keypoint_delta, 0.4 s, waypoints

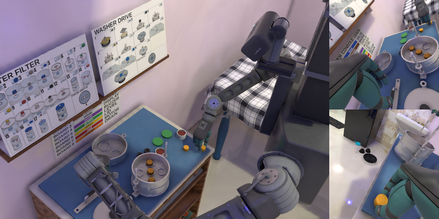R 276 1356 1194, 10 99 -10, -64 -1 -77, 12, tips 15 27 125, 15 66 126, 6 44 73, -10 40 65. L -150 1144 835, 0 100 0, -8 0 -100, 26, tips 15 -26 124, 21 -67 126, 4 -67 125, -13 -68 121. Base. Camera 1390, 5 68 73, 100 -7 0

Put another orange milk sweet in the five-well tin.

R494482479492499493510500511t501509498i501492498m500500496r500500496 L500500500500500495500500504t500500500m499500500r500500500 B500500500
